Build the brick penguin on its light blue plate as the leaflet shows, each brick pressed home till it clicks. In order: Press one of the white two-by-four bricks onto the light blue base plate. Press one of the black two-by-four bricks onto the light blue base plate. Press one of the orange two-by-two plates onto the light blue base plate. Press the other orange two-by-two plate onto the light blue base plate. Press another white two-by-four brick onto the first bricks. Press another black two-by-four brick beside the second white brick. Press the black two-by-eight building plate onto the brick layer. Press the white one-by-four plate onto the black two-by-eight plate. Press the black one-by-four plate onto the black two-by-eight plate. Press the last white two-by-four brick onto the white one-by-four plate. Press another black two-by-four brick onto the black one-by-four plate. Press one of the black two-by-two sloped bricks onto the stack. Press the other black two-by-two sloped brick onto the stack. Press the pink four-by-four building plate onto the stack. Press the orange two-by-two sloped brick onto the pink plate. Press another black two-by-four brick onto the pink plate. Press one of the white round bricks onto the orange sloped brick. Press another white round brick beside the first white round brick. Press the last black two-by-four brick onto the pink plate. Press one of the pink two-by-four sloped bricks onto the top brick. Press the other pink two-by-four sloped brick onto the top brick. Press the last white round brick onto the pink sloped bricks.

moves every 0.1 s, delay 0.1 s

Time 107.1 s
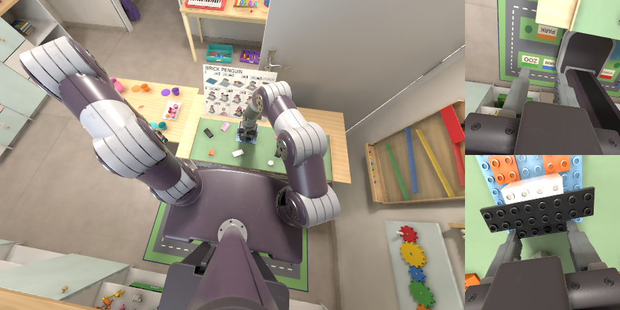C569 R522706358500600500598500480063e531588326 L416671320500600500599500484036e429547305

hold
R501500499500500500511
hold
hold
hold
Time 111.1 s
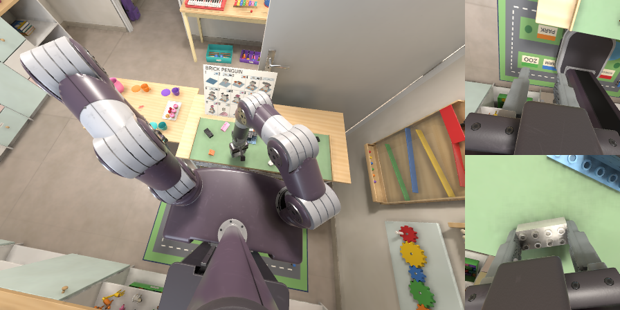C569 R509716336500600500593500537062e517592319 L416671320500600500599500484036e429547305

R503480505501509500500
R509470519500515500500
R516468533499521500500
R521473548499524500500
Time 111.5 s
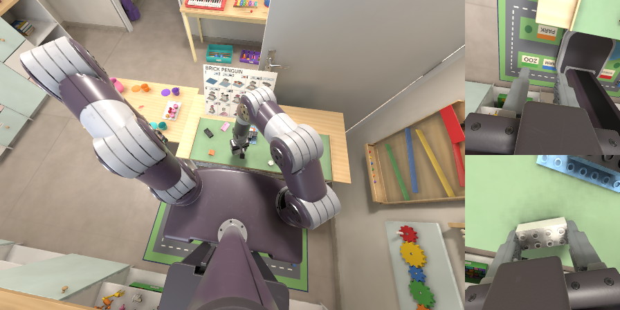C569 R511706341500600500598500522062e523583320 L416671320500600500599500484036e429547306

R524482555500525500500
R524490554500523500500
R521494547501519499500
R515498533501511499500
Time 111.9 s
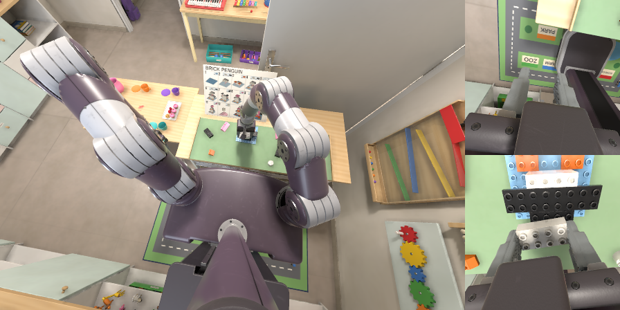C569 R521699362499600499599500488062e532585326 L416671320500600500599500484036e429547305

R510501520
R505502509501501500500
R502501503
hold
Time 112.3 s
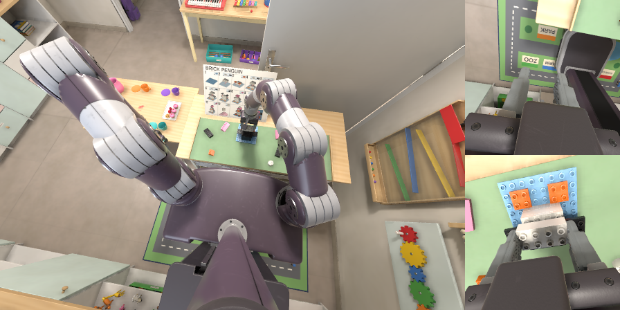C569 R524699370500600500598500481062e534588328 L416671320500600500599500484036e429547305

hold
R501504499
R502508499
R501510499
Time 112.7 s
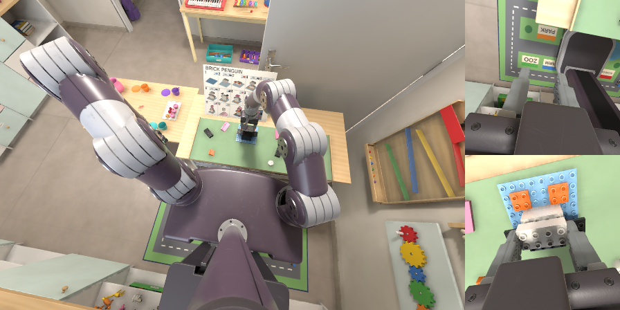C569 R524700370500600500598500481062e534589328 L416671320500600500599500484036e429547305

R500509499
R500506498
R501503498
R502503498
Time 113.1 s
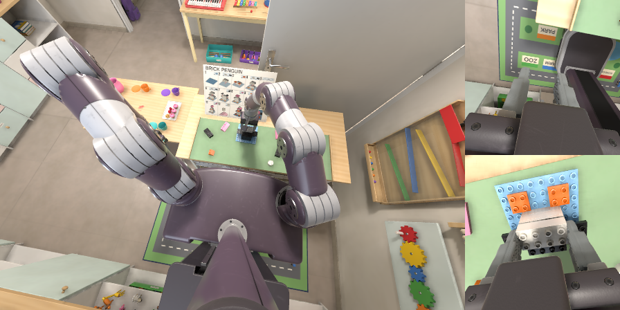C569 R524702370500600500598500481062e534590329 L416671320500600500599500484036e429548306

R503503499
R502502500
R501502500
R500502499
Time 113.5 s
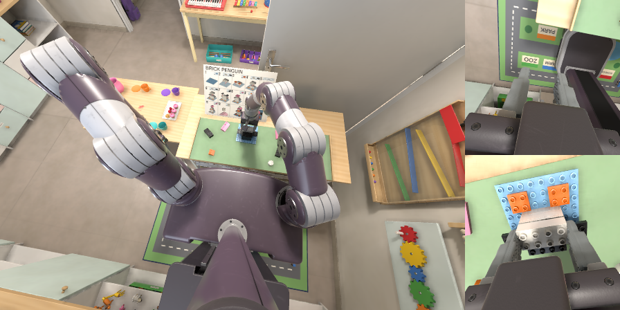C569 R525702370500600500598500481062e534591329 L416671320500600500599500484036e429548306

R500502498
R501506498
R502510497
R502515497499500500500
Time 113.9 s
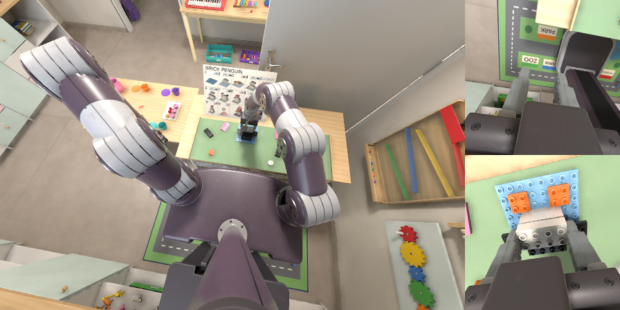C569 R525702371500600501598500481062e534591329 L416671321500600500599500484036e429548306

R502518496
R502517496
R502515496
R502509497
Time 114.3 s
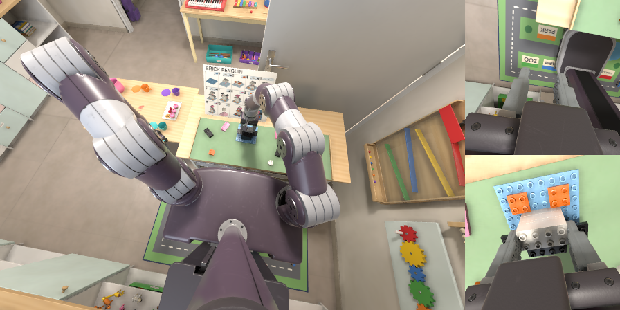C569 R525703371500600500598500481063e534592330 L416671321500600500599500484036e429548307

R502504498499500500500
R501503499
R501503499500500500500
hold
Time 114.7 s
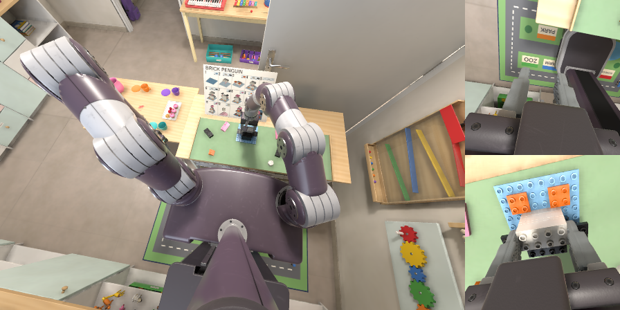C569 R524703371500600500598500481062e534591329 L416671320500600500599500484036e429547306

hold
R501501499
hold
hold
hold
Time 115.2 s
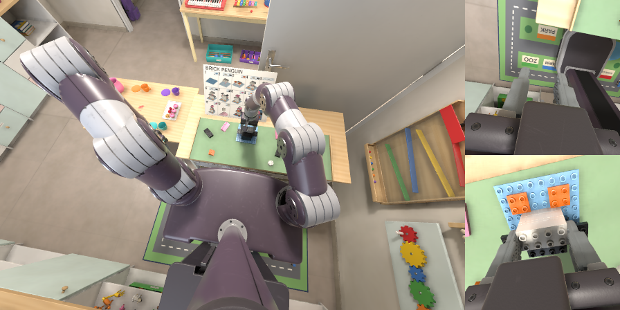C569 R525703370500600500598500481062e534591329 L416671320500600500599500484036e429547305

R501501499500500500511
hold
R501500499
R501492499
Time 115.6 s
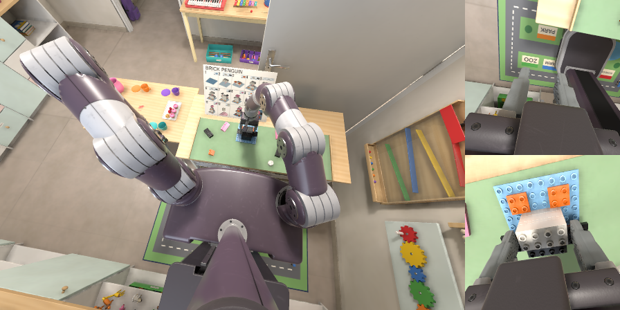C569 R525703370500600500598500481073e534591328 L416671320500600500599500484036e429547305

R503483498500499500500
R520484489500493500500
R541492477500486500508
R556500469500482500500
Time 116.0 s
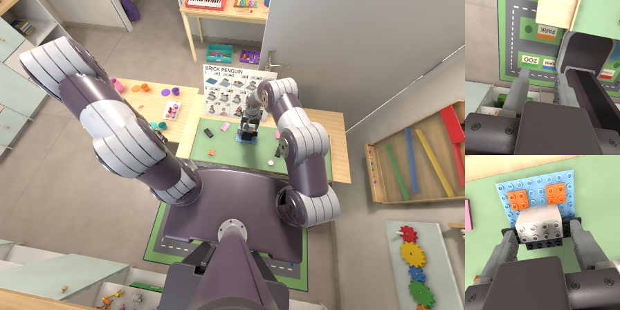C569 R533698366500600500600500491078e539583327 L416671320500600500599500484036e430547305

R561504468500481500500
R561506468500481500500
R561507467499480499500
R561507467499480499500
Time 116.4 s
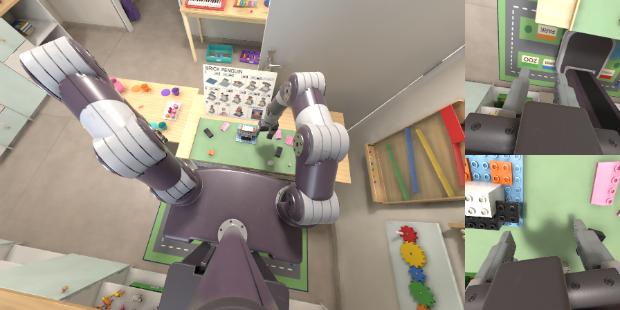C569 R554699355499600501599501515081e555578325 L416671320500600500599500484036e429548305

R560507467500480499500
R561507467500481500500
R561508467500481499500
R561508467500480499500
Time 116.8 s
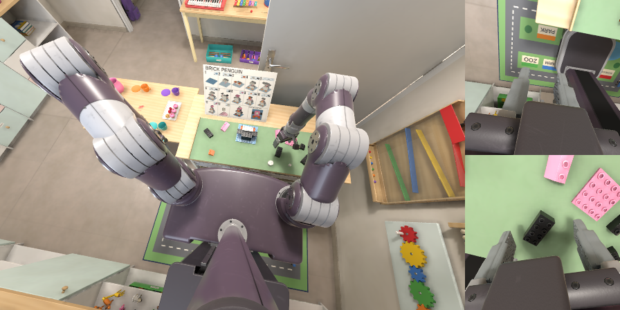C569 R582702340499600501589500545081e575579320 L416671320500600500599500484036e429548305

R560507468500480499500
R557507470499482499500
R550506473499484499500
R538505479500489499500
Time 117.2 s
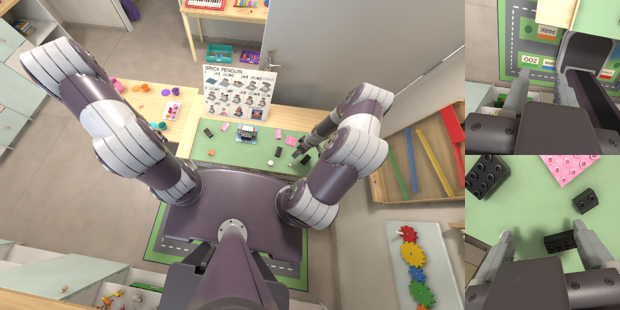C569 R602704329499600500576501565081e592581311 L416671320500600500599500484036e428548305

R526503486
R514503492
hold
R501501499
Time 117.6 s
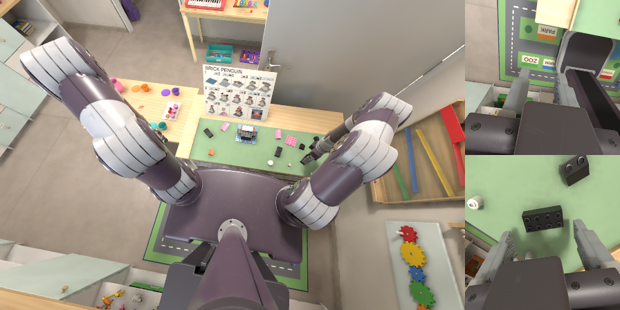C569 R611705324499600500571500570081e597582308 L416671320500600500599500484036e428548306

hold
R500501499
R500508499
R500517499
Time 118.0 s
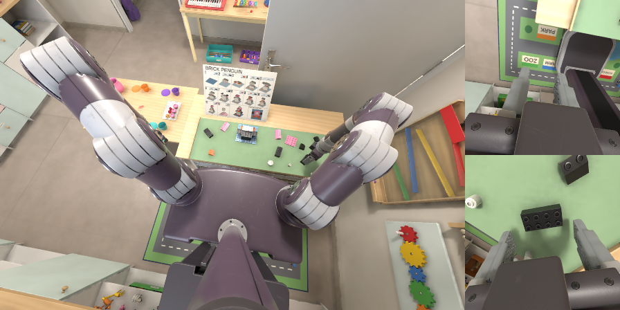C569 R612706324500600500571500570081e598583308 L416671320500600500599500484036e429548306

R500523500
R500523500
R500517500
R500511499
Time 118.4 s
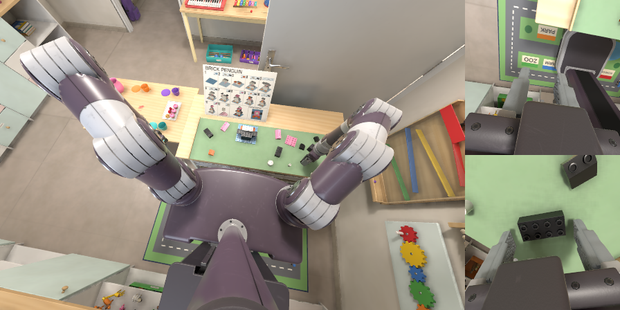C569 R611714324500600500571500570081e599591310 L416671320500600500599500484036e428548305

hold
hold
hold
R500501499500500500460
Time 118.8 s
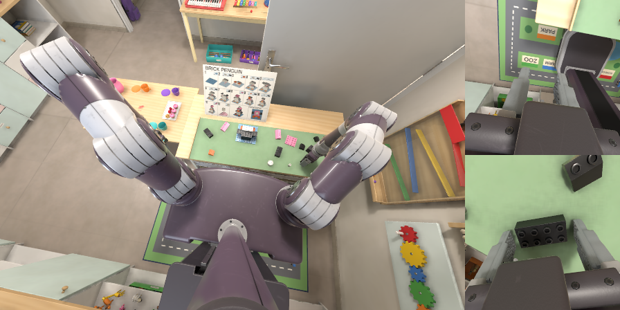C569 R612716324500600500571500570081e599592310 L416671320500600500599500484036e429548305

R500501500500500500460
R500501500500500500460
R499501499500500500490
R499501499500500500490
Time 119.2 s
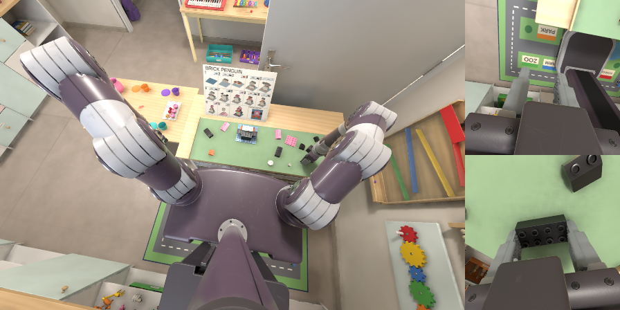C569 R612716324500600500571500570062e599592310 L416671320500600500599500484036e429548305

R500500499500500500490
hold
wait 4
R497491500500503500500
R491481502500507500500
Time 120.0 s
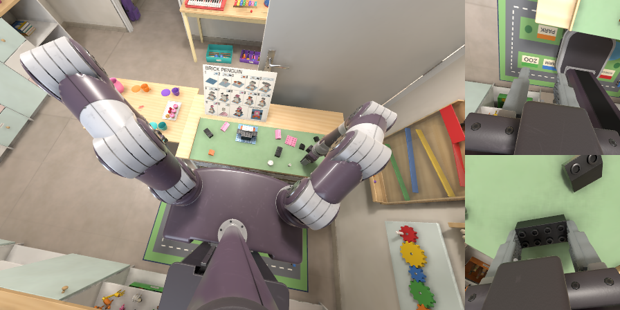C569 R611715324500600500572500570062e598590310 L416671320500600500599500484036e429548305

R475475509500512500500
R458476516500515500500
R446481521500517500500
R440488523500518501500
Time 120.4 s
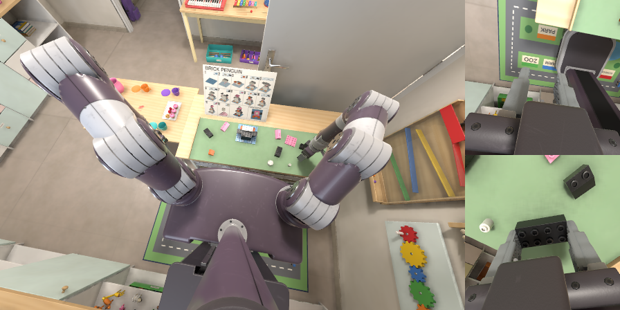C569 R599705329501600500583499556063e586580315 L416671320500600500599500484036e428548306

R438492524500519501500
R438492524500519501500
R438492523500519501500
R438492524500519501500
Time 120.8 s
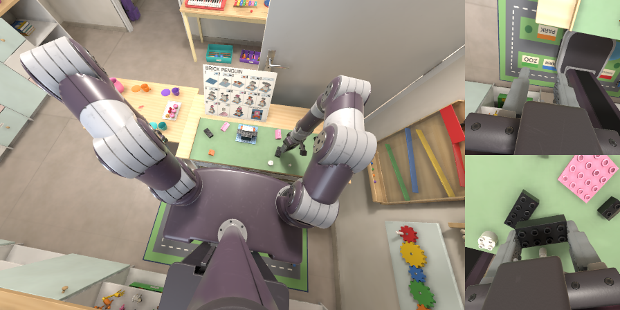C569 R571700341501600500596499528063e566577321 L416671320500600500599500484036e429547305

R439492524500518501500
R437492524500518501500
R437492525501519502500
R439494523501519502500
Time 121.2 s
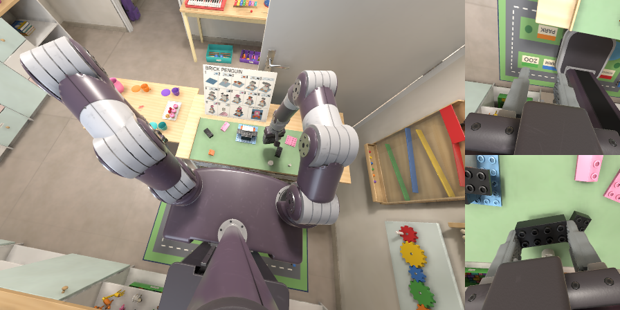C569 R546697351501600500600499502063e547576324 L416671320500600500599500484036e429547305

R444495522500517501500
R451497519500514501500
R465500514501508501500
R478502508501503501500
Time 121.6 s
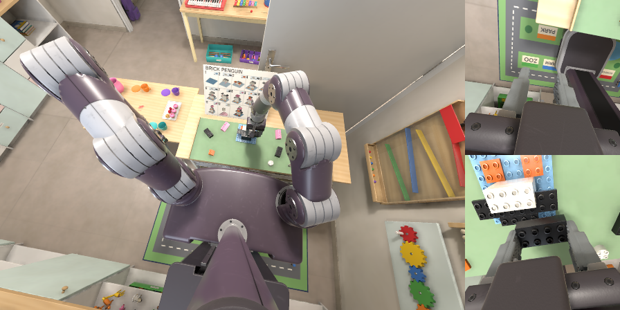C569 R526695359501600500598499482062e534579324 L416671320500600500599500484036e429547305

R490502504
hold
R500501499
hold
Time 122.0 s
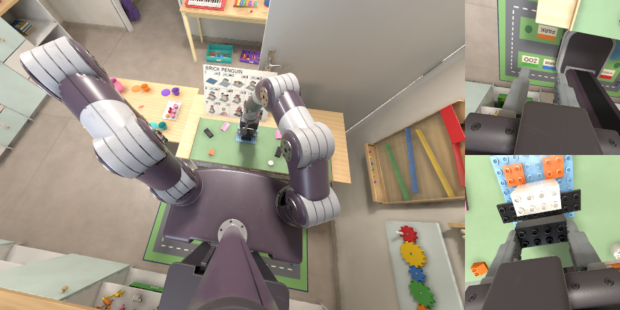C569 R523695361500600500598500481062e532580324 L416671320500600500599500484036e429547305

R500502499
R500504500500501500500
R500507500
R501512500
R501515500
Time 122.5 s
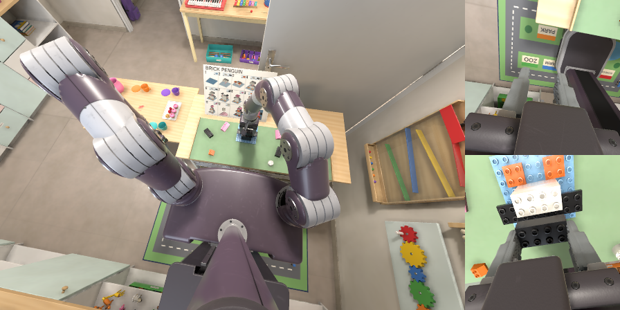C569 R522698361500600500598500481062e532582325 L416671320500600500599500484036e429547305

R502515499
R502511500
R502506500
R502503500
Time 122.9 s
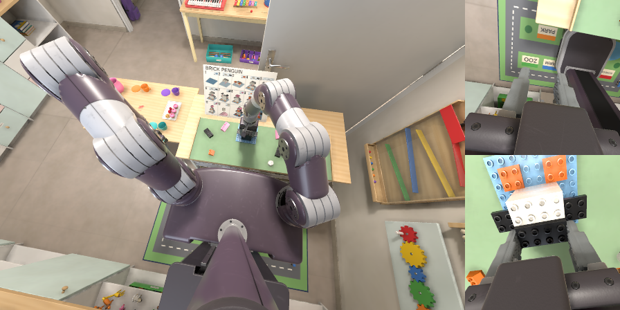C569 R523702362500600500598500481063e532586326 L416671320500600500599500484036e429547305

R501503500
R499502500
hold
hold
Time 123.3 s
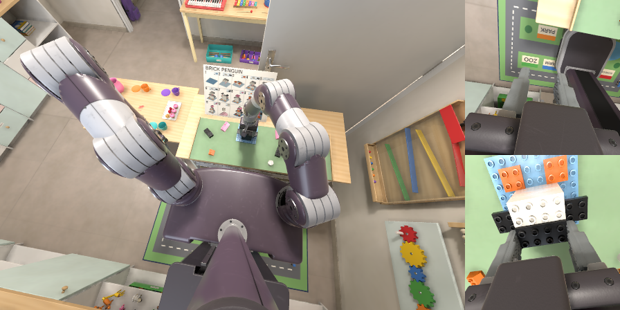C569 R523702362500600500598500481062e532586326 L416671320500600500599500484036e429548306

R500506499
R501510498500500500500
R501514497499500500500
R502517496
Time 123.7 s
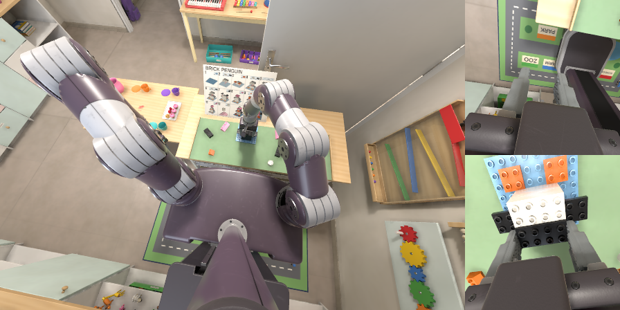C569 R523703362501600500598499481062e532587327 L416671321500600500599500484036e429548306

R502515496
hold
R501509498
R501503499499500500500
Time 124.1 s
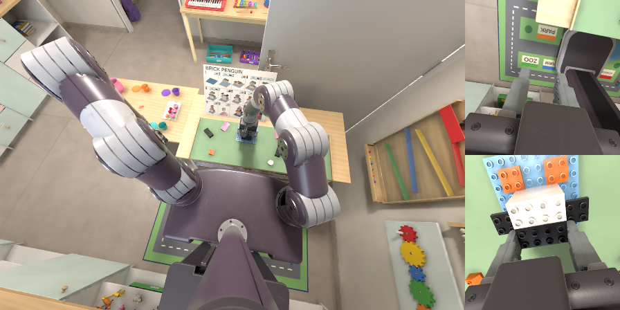C569 R523703363500600500598500481063e532588327 L416671321500600500599500484036e429548307

R501502499
hold
hold
R501500499500500500500
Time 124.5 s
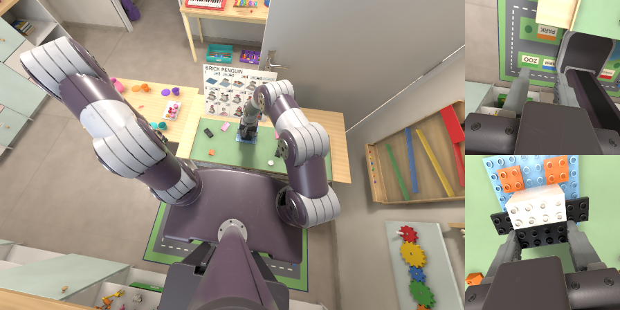C569 R523703362500600500598500481062e532587326 L416671320500600500599500484036e429547306

hold
hold
hold
R500501499500500500511
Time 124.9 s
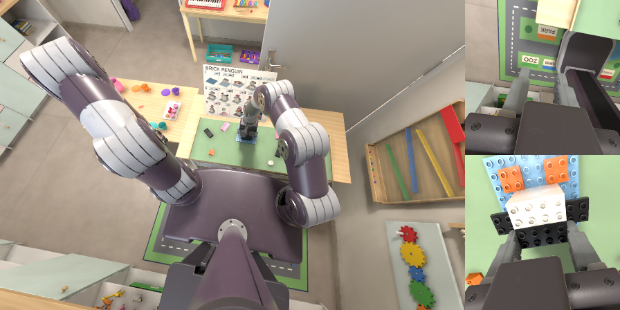C569 R523703361500600500598500481062e532587326 L416671320500600500599500484036e429547305

hold
R501500499
R501493499
R502486499500499501500
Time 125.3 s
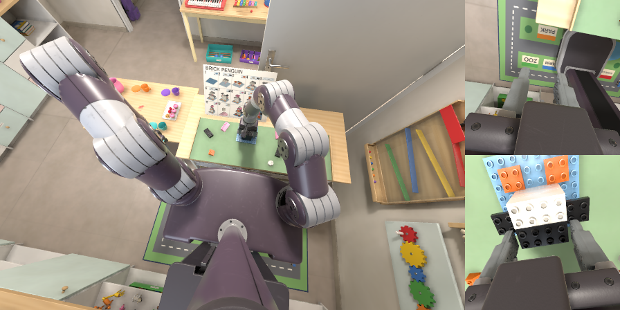C569 R523702361500600500598500481073e532586326 L416671320500600500599500484036e429547305

R518485496500492501500
R540490492500482500476
R555498489500475500500
R561503489500473500500
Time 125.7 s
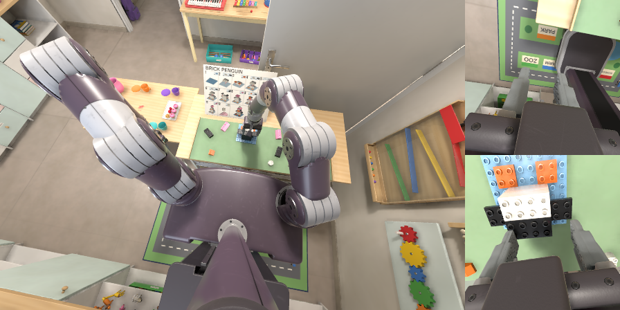C569 R536698359500600500600500502050e541580325 L416671320500600500599500484036e429547305

R562506488500473500500
R562507488500472499500
R562507488500472499500
R563507488500472499500
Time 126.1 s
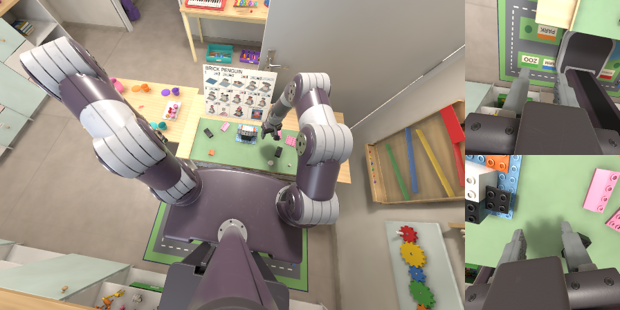C569 R561700354499600500591501541049e559580325 L416671320500600500599500484036e429548305

R562507488500472499500
R563508488500472499500
R563508488501472499500
R562508488501473499500
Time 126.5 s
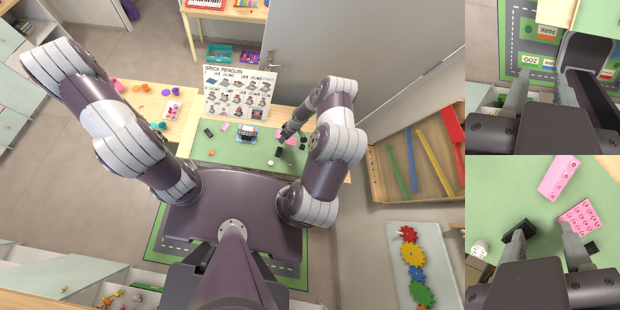C569 R584702350499600500571501570049e576583322 L416671320500600500599500484036e429548305

R557506490500475499500
R550506491500479499500
R536505493500487499500
R524503495500494499500
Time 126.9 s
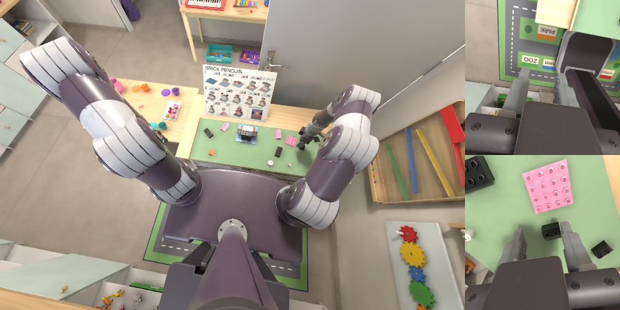C569 R607705346499600500544501590049e589587317 L416671320500600500599500484036e428547305

R513502497
hold
R501501499
hold
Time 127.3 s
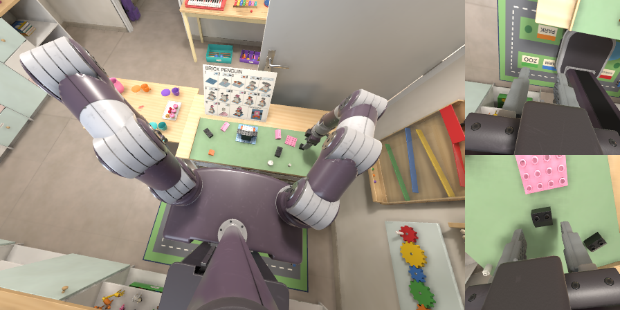C569 R610705345500600500542500591049e591588317 L416671320500600500599500484036e429548305

hold
R500509499
R500518499
R500524499
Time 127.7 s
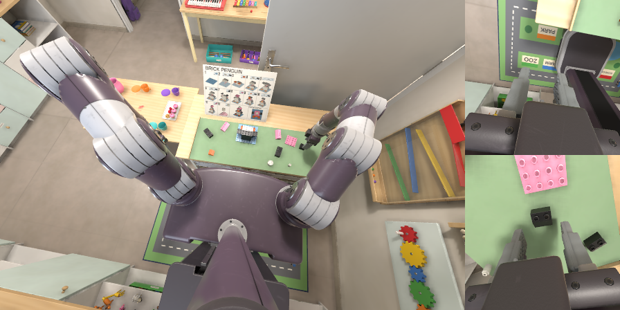C569 R610708345500600499542501591049e592591317 L416671320500600500599500484036e429547305

R500523500
R500518500
R500511500
R499505499
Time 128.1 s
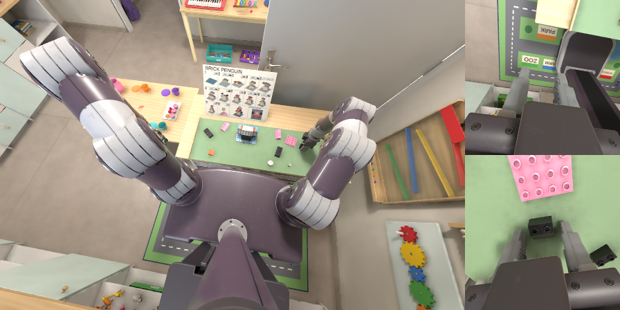C569 R610715345500600499542501591049e592598318 L416671320500600500599500484036e428547305

hold
R500501499
R501501499501500500460
R500501499500500500460
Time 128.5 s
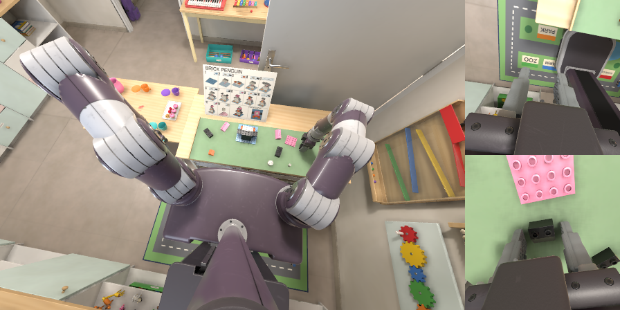C569 R610716345500600500542500591045e592598318 L416671320500600500599500484036e429548305

R500500500500500500470
R500500500
hold
hold
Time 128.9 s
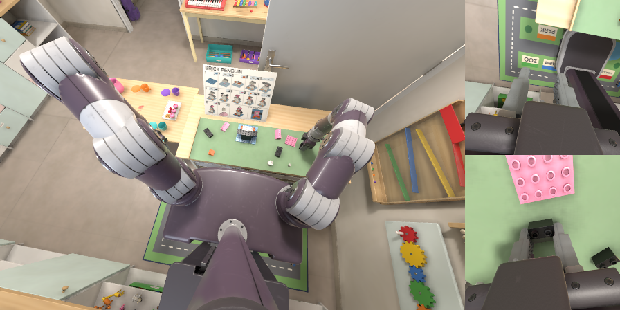C569 R610716346500600500542500591030e592598318 L416671320500600500599500484036e429548305

R499494499500505500500
R496486500500512500500
R488479502500521500500
R478476504500527500500
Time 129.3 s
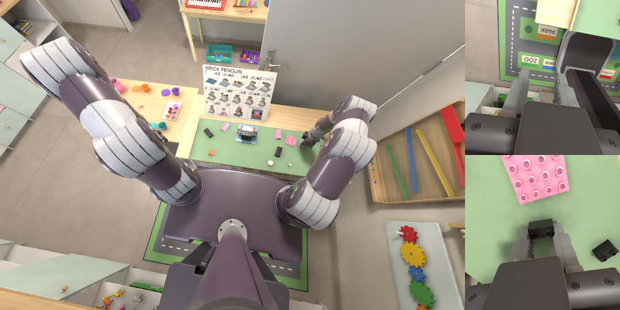C569 R608711346500600500557500582030e590592318 L416671320500600500599500484036e428548305

R469481505500531500500
R463487507499532501500
R460492508499533501500
R459494508500533501500
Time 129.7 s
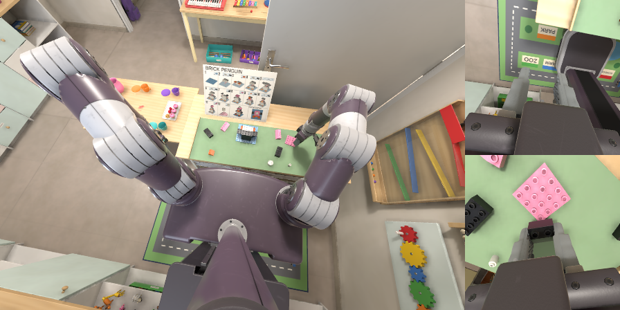C569 R594704349501600500587499548031e581585321 L416671320500600500599500484036e429548305

R460495507500533501500
R460495508500533501500
R459495508500533500500
R459495509500533500500
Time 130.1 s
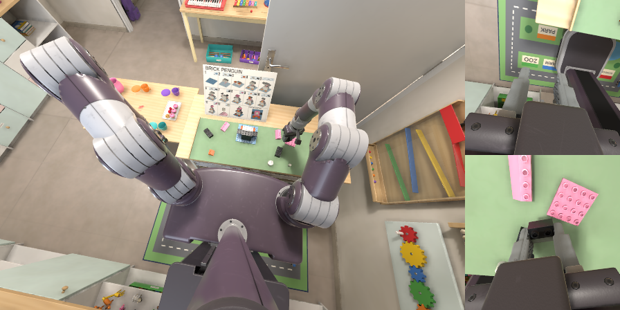C569 R575701354501600500600499497031e569582324 L416671320500600500599500484036e429548305

R460495509500532501500
R460496508500532501500
R460495508500533501500
R460495508500533501500
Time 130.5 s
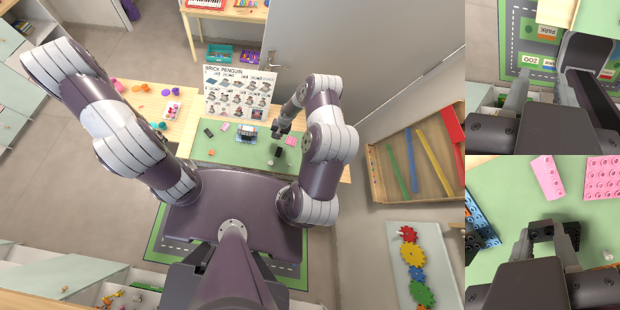C569 R558699357500600500587499451031e557580325 L416671320500600500599500484036e429547305

R460495508500533501500
R460495508500533500500
R460496508500532500500
R460497509501532501500
